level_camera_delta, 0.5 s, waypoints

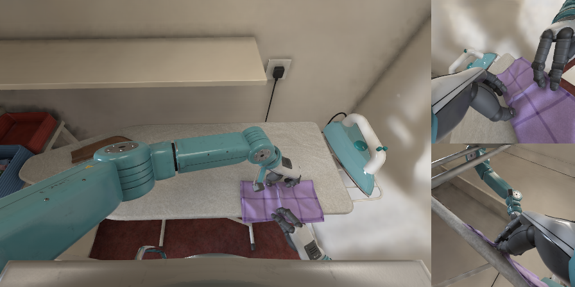R 178 580 153, -40 49 77, -23 -87 44, 0, tips 10 40 125, 22 46 124, 2 50 126. L 200 563 248, 0 100 0, -100 0 -5, 42, tips 15 -18 124, 21 -75 125, 4 -75 125. Base. Head 0 54. Camera 1478, 0 81 58, 100 0 0

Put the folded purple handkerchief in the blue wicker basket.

R500500500500500500501t509533484i496481490m503487493 L503520495501499500499t500500500i500500500m500500500
